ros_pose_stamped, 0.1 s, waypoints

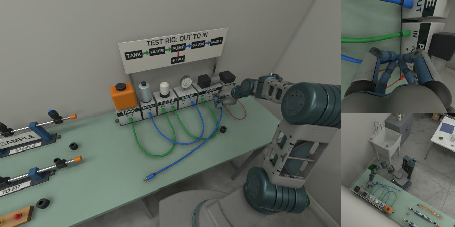R 630 -161 78, 60 19 -78, 74 -51 44, 10, tips 0 -19 156, 10 0 152, 0 10 152, -20 0 156. Base. Head -4 47. Camera 20 157 635, 68 -5 -73, -7 -100 0
pose: {position: {x: 0.6298, y: -0.1609, z: 0.0781}, orientation: {x: 0.806, y: 0.488, z: 0.325, w: 0.078}}
gripper: {position: 0.0101}
thumb: {thumb_x: 0.0000, thumb_y: -0.0187, thumb_z: 0.1559}
index: {index_x: 0.0097, index_y: 0.0000, index_z: 0.1515}
middle: {middle_x: 0.0000, middle_y: 0.0104, middle_z: 0.1515}
ring: {ring_x: -0.0200, ring_y: 0.0000, ring_z: 0.1560}
base: {forward: 0.0000, left: 0.0000, turn_left: 0.000}
head: {pan: -0.066, tilt: 0.822}

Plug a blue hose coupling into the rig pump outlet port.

pose: {position: {x: 0.6401, y: -0.1586, z: 0.0691}, orientation: {x: 0.806, y: 0.486, z: 0.327, w: 0.079}}
gripper: {position: 0.0000}
thumb: {thumb_x: 0.0000, thumb_y: -0.0137, thumb_z: 0.1539}
index: {index_x: 0.0117, index_y: 0.0000, index_z: 0.1525}
middle: {middle_x: 0.0000, middle_y: 0.0114, middle_z: 0.1525}
ring: {ring_x: -0.0100, ring_y: 0.0000, ring_z: 0.1520}
head: {pan: -0.080, tilt: 0.811}
